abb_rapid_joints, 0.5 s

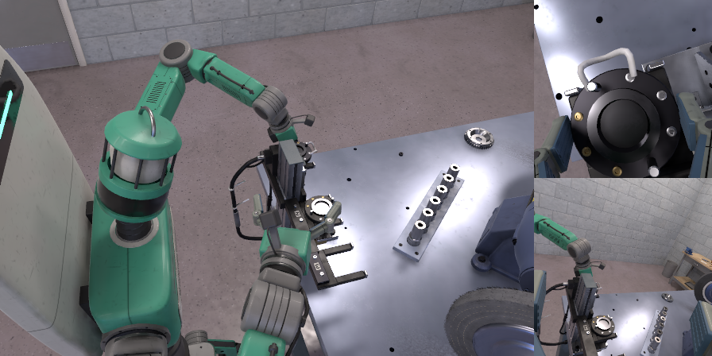R joints 162 64 65 125 -30 -22 162, 350 -139 566, 41 91 -7, 91 -40 11, 116. L joints 127 63 64 120 -92 -74 -125, 500 345 196, 42 -1 -91, -3 -100 0, 90. Torso joints 338. Base. Camera 186 -619 1172, 15 66 -74, 98 -21 1
T_ROB_R: MoveAbsJ [162.1,64.1,65.5,124.8,-30.1,-21.7,162.2], vmax, fine, tool0;
T_ROB_R: g_MoveTo 116.0;
T_ROB_L: MoveAbsJ [126.8,62.9,64.5,120.2,-92.4,-73.8,-125.2], vmax, fine, tool0;
T_ROB_L: g_MoveTo 90.3;
Set_torso [337.8];
Set_base [0.0,0.0,0.0];

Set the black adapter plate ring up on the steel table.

T_ROB_R: MoveAbsJ [162.1,64.1,65.5,124.8,-30.0,-21.8,162.1], vmax, fine, tool0;
T_ROB_L: MoveAbsJ [125.6,61.8,66.3,117.7,-91.8,-74.3,-126.6], vmax, fine, tool0;
T_ROB_L: g_MoveTo 76.0;
Set_base [-0.1,0.0,0.0];
